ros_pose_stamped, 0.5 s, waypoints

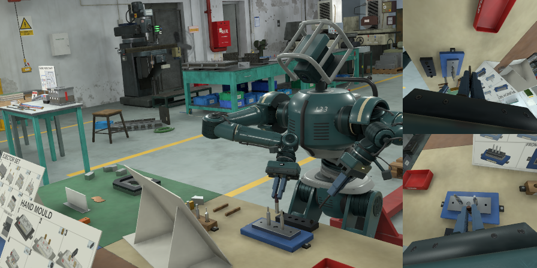R 379 43 129, 68 20 -70, 29 -96 0, 10. L 423 286 209, 39 -47 -79, 91 5 42, 5. Base. Camera 1513 945 703, -65 -72 -23, -73 68 -9
right_pose: {position: {x: 0.3788, y: 0.0430, z: 0.1291}, orientation: {x: -0.913, y: -0.135, z: -0.381, w: 0.054}}
right_gripper: {position: 0.0097}
left_pose: {position: {x: 0.4227, y: 0.2865, z: 0.2095}, orientation: {x: 0.688, y: 0.649, z: -0.020, w: 0.325}}
left_gripper: {position: 0.0053}
base: {forward: 0.0000, left: 0.0000, turn_left: 0.000}

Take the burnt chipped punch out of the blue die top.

right_pose: {position: {x: 0.3692, y: -0.0521, z: 0.1296}, orientation: {x: -0.826, y: -0.414, z: -0.341, w: 0.173}}
right_gripper: {position: 0.0000}
left_pose: {position: {x: 0.4227, y: 0.2858, z: 0.2093}, orientation: {x: 0.688, y: 0.649, z: -0.019, w: 0.325}}
left_gripper: {position: 0.0001}
